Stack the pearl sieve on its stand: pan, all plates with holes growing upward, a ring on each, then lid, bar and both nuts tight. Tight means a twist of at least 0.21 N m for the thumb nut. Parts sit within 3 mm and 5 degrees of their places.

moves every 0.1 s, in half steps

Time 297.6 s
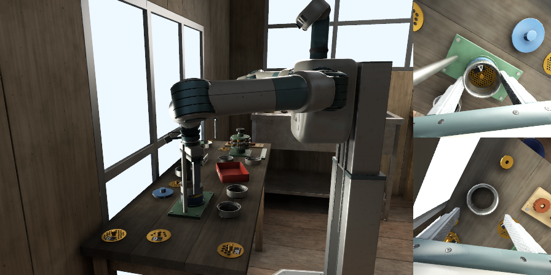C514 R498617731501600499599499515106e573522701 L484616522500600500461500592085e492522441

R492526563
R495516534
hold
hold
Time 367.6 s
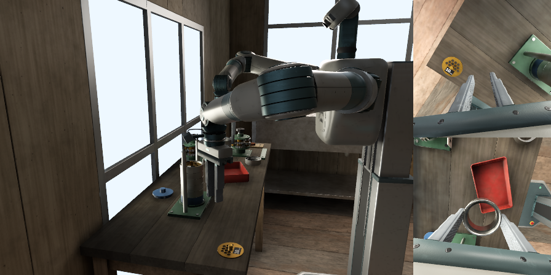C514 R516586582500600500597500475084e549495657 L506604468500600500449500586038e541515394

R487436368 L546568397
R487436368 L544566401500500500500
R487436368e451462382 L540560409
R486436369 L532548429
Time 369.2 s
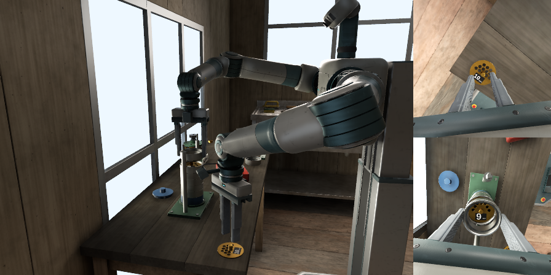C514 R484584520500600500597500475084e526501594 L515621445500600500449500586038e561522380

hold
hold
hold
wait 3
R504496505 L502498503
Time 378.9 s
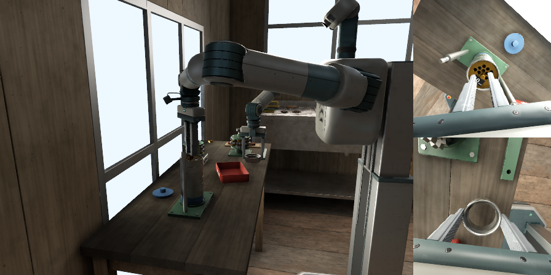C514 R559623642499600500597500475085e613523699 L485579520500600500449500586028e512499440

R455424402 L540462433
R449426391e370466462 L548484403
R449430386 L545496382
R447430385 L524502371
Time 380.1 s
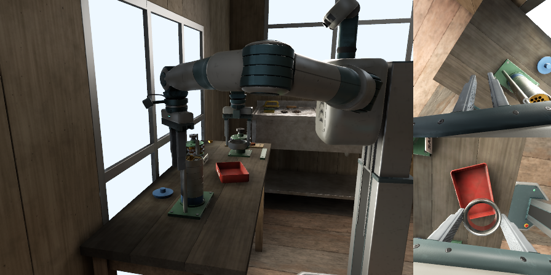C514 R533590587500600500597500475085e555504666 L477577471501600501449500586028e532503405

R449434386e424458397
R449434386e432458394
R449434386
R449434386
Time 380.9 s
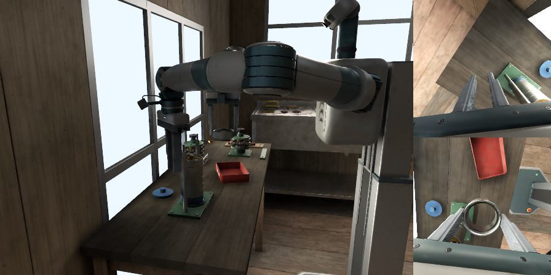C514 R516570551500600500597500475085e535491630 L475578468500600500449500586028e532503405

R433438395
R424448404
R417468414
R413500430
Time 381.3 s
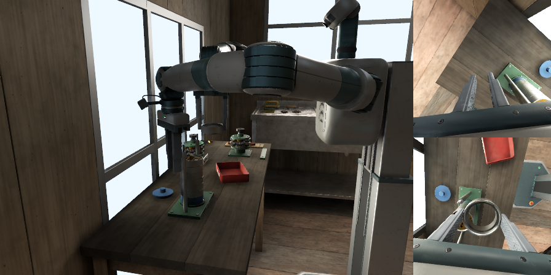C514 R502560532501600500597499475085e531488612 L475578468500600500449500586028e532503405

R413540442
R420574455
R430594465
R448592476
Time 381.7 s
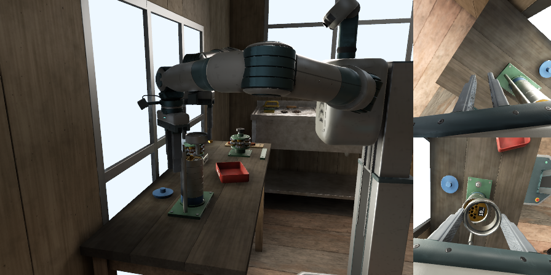C514 R490567523501600500597499475085e527496598 L475578468500600500449500586028e532503405

R471576487
R488550497
R498526501
hold
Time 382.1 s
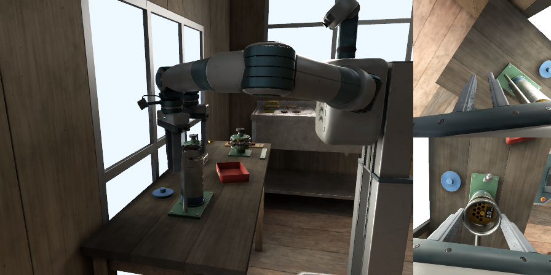C514 R484579520500600500597500475085e526503595 L475578468500600500449500586028e532503405

hold
hold
R502498503
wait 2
R504496505 L502498503
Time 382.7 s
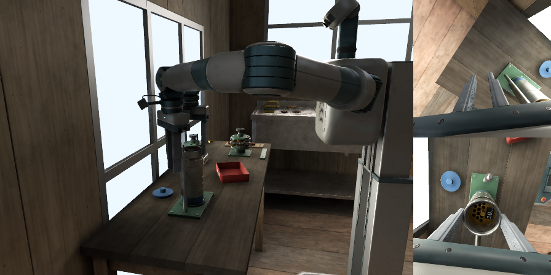C514 R484580520500600500597500475085e526503595 L475578468500600500449500586028e532503405

R505496506 L504498505
hold
R504498505 L504496505
hold
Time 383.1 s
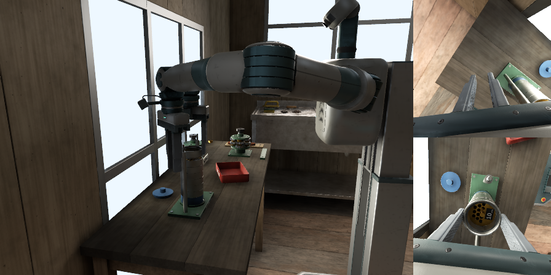C514 R484580521500600500597500475085e526503596 L475578468500600500449500586028e532503405

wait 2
R503498500
R503502500
R503506500
R503510500
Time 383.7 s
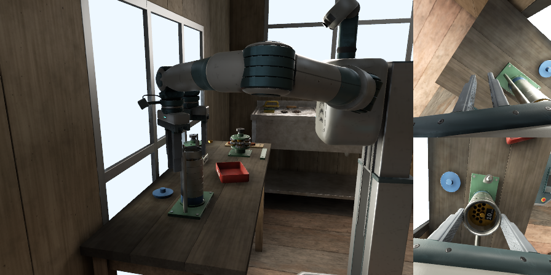C514 R484581521500600500597500475085e526504596 L475578468500600500449500586028e532503405

R503512500
R503510500
hold
hold
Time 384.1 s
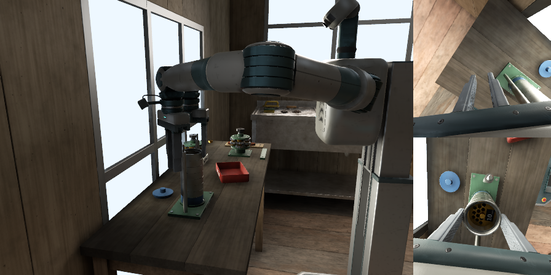C514 R484583521500600500597500475085e525505595 L475578468500600500449500586028e532503405

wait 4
R503500500
hold
hold
R503500500500500500515
hold
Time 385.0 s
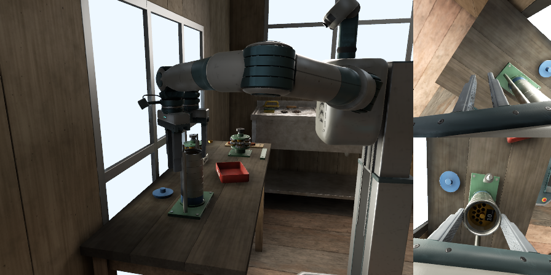C514 R484583521500600500597500475090e525505595 L475578468500600500449500586028e532503405

hold
R502498503
R502488503
R502470503
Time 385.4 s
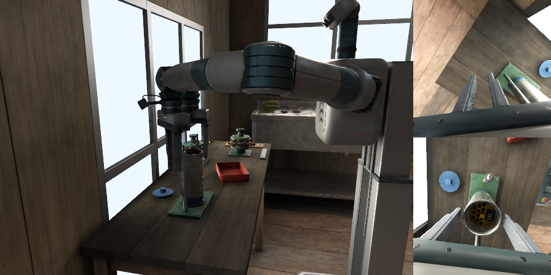C514 R484583521500600500597500475100e525505595 L475578468500600500449500586028e532503405

R506442508 L500500510
R512414516 L495506526
R523396535 L487516557
R538394559 L476526589
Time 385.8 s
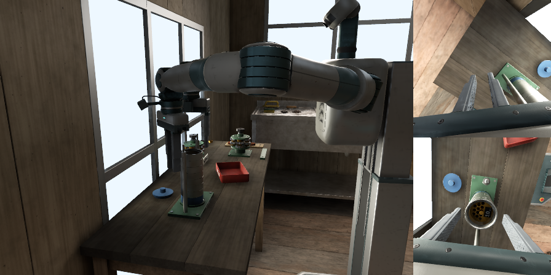C514 R486571523500600500597500475100e527498598 L474579472500600500449500586028e529503408

R552410584e524440587 L471536616
R562438601e528454606 L466540629
R569468613500500500460e532470618 L465542635500500500522
R572492618500500497460e536486623 L464542633
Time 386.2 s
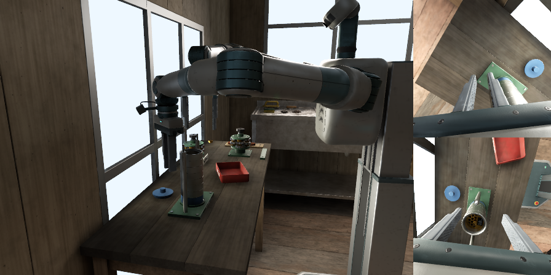C514 R494559538499600500597501475083e531489615 L468585491501600500449501586029e518505424

R574512621500500497469 L466544632
R576530620 L466550629
R575542619 L468560625
R574550617 L469572620
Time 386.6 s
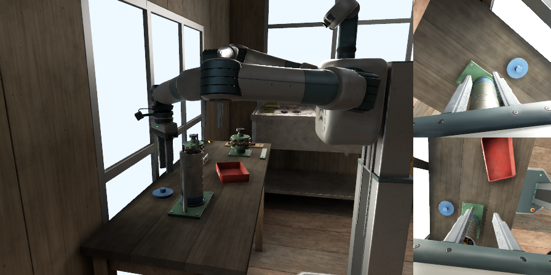C514 R504562555499600500597501475052e538489636 L462593510501600500449501586050e509510444

R574552617 L471582616
R573550615 L470586611
R573550615e568532609 L472588607e485562628
R573550615 L473584602
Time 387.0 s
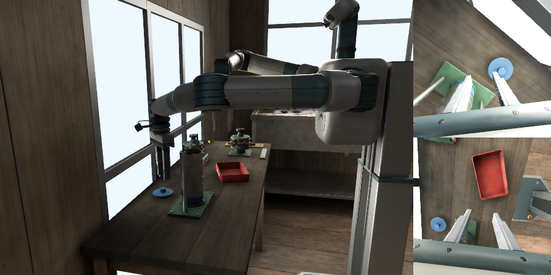C514 R517572577499600500597500475052e548495656 L456608532501600500449501586050e504520464

R573550615 L477574587501500504500
R571548614 L483558565
R571548614 L491536539
R572548611e602540591 L496518518
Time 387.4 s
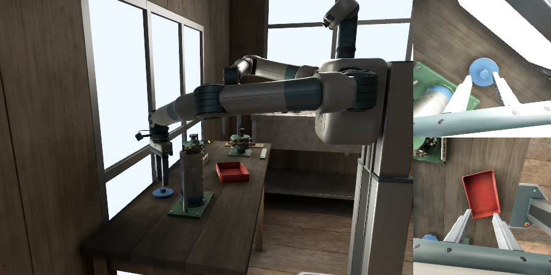C514 R529580597500600499597500475052e563501673 L453619544500600500449500586050e504528480

R572550611e611538587
R572548611
R570548612
R571548614
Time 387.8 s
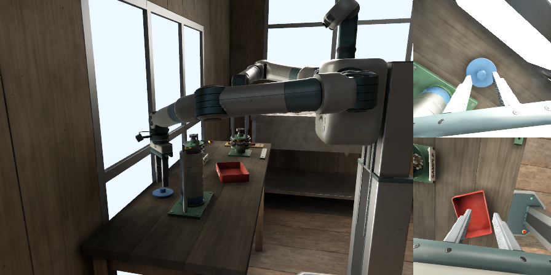C514 R540589615500600499597500475052e583508688 L452620545500600500449500586050e504529481

R571550614
R571550614
R570548612e644536541
R572548611e645534532
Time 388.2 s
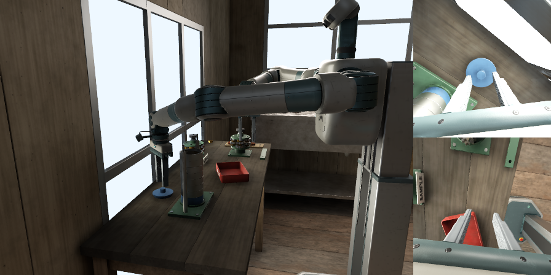C514 R550596633500600499597500475052e608516697 L452620545500600500449500586050e504529481

R572548611e643530519
R570550612
R570550612
R571550614
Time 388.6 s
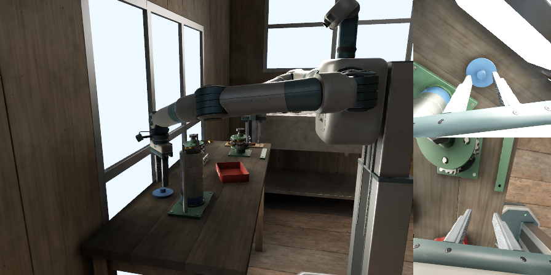C514 R563606654500600499597500475052e632521700 L452620545500600500449500586050e504529481

R571548614
R571548614
R569546611
R567544607e587514480
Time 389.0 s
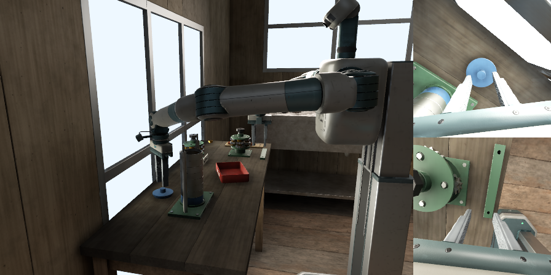C514 R573613671500600499597500475052e652524698 L452620545500600500449500586050e504529481

R558538592
R544530570
R529518543
hold
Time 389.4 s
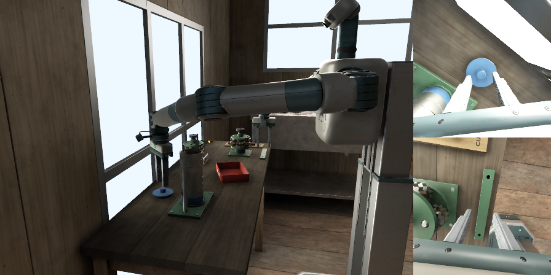C514 R582620686500600499597500475052e662526696 L452620545500600500449500586050e504529481

hold
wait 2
L503498498
R502498499
L502504496
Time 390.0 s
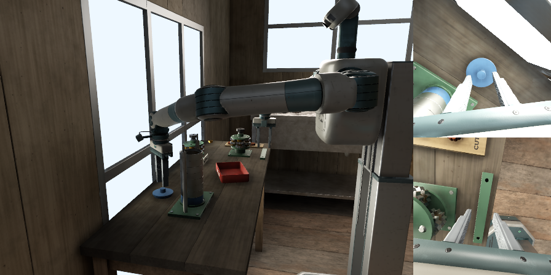C514 R583621687500600500597500475052e663526695 L452620545500600500449500586050e504529481

L501516494
L501528494
L502534496
L503532498
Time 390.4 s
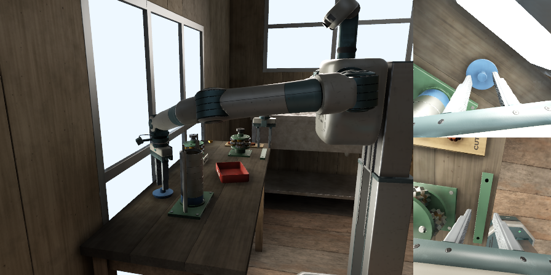C514 R583621687500600500597500475052e663526696 L452623545500600500449500586050e505531481

L503524498
L503514498
L500506497
hold
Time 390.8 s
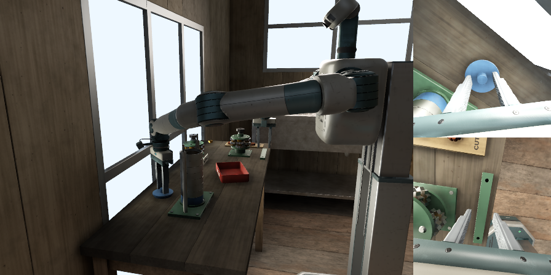C514 R582621687500600500597500475052e663526696 L452627545500600500449500586050e505534482

hold
hold
L503498498500500500460
L503498498500500500460
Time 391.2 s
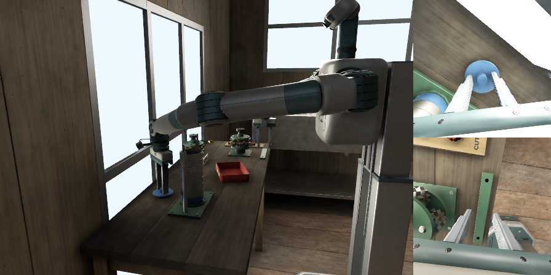C514 R582621687500600500597500475052e663526696 L452627545500600500449500586029e505534482

L503498498500500500460
L502498499500500500490
L502494499500500500490
L502482496500500500490
L501462492
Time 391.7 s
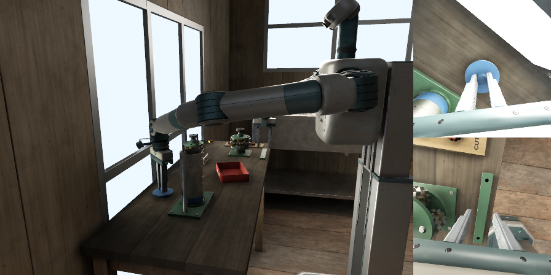C514 R582621688500600500597500475052e663526696 L452626545500600500449500586022e505533482

L497432475
L495406459
L493388443
L493384433
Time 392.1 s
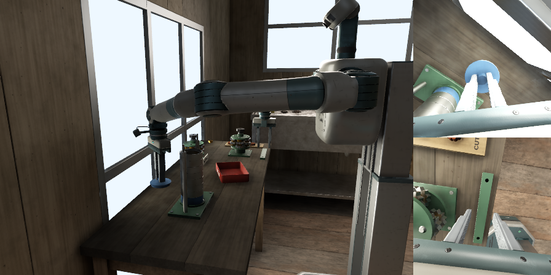C514 R582621687500600500597500475052e663526695 L451611538499600500449500586022e504525475

L494382428
L497382428
L505382429
L516382434e514426438
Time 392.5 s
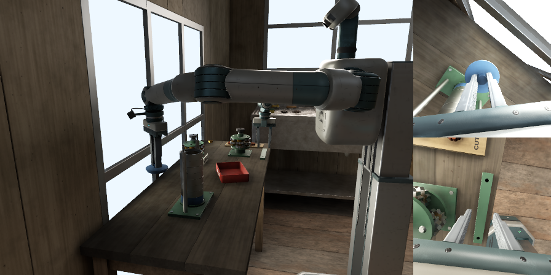C514 R582621687500600500597500475052e663526695 L451592527499600500449500586022e505514463

L533382443
L548382454
L563396471
L577414483
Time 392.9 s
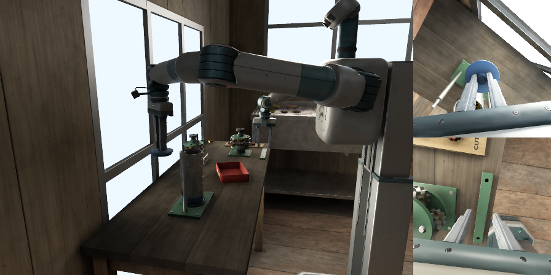C514 R583621687500600500597500475052e663525696 L458574520499600500449500586022e508501451

L595444494
L614470503
L616492506
L610504508e511488474
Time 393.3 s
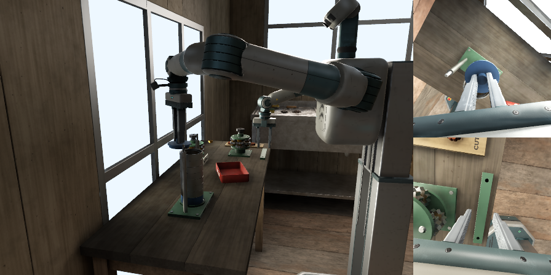C514 R583621687500600500597500475052e663525696 L476569520499600500449500586022e512496444

L582516507e505498486
L552524504e501504494
L526522501
L512512499
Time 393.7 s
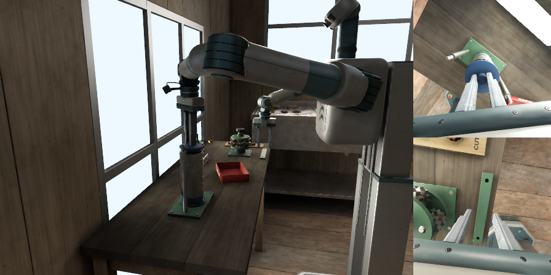C514 R582621687500600500597500475052e663525696 L484572521500600500449500586022e512496441

hold
hold
hold
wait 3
L501500494
